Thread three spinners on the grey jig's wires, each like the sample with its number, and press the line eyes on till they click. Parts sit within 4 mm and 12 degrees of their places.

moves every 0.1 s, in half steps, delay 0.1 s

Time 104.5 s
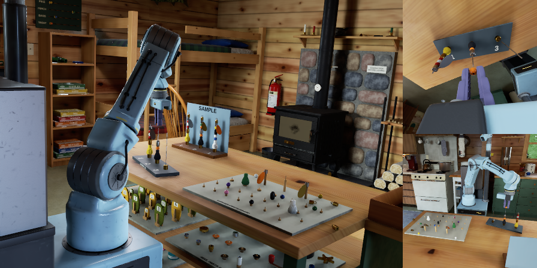C511 R465569634502600501544500410012e471499555

R499510502
R500512500
R500520500
R500530500
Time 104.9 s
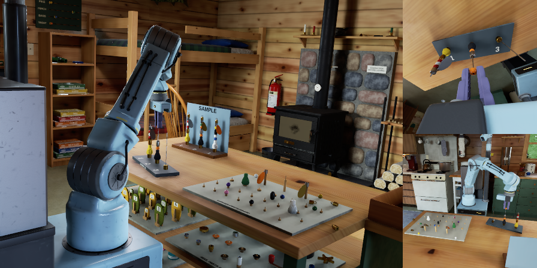C511 R465571634502600501544500410012e471499555

R500540500
R501540498
R500534500
R500522500
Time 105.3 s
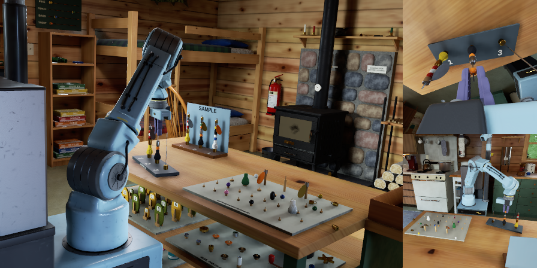C511 R465579634502600501544500410012e472501557

R498512499
hold
hold
hold
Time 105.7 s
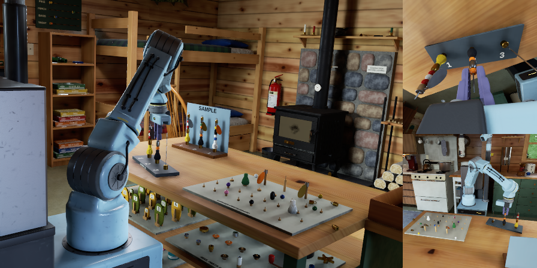C511 R465582634502600502544500410012e473502558

R500500500498500499509
hold
R500500500500500500500
hold
R507496504
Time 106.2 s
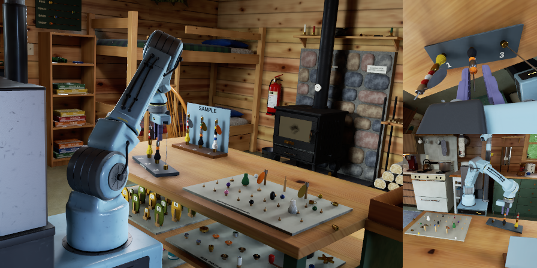C511 R465582634502600501544500410021e473502558

R518490513
R539484510
R561484494500502500500e530500486
R585488471500506500500
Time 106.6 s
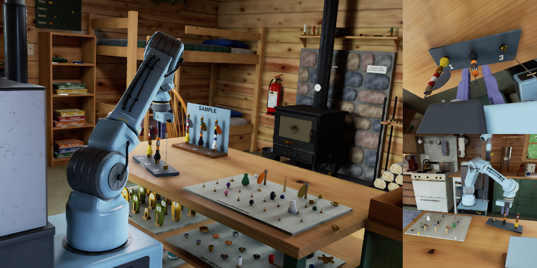C511 R469580636502600501544500410021e474503559

R603494447500510500500
R606500430500514500500
R604504422500518500500
R600508421499520502500e540482440
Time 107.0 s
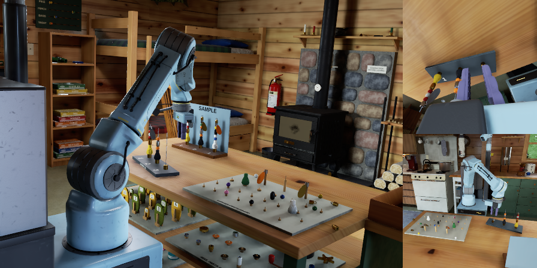C511 R490579626502600501538500407021e483499549

R602508418499522502500
R600510417500522500500
R595512418500520500500
R597514415499520502500
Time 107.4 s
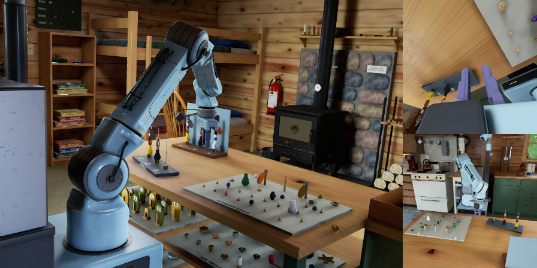C511 R511581608502600501522500403021e490496537

R594514415499520502500e534500450
R594514415500520500500e534502450
R596516412500522500500e533504455
R596516412500522500500e534508458
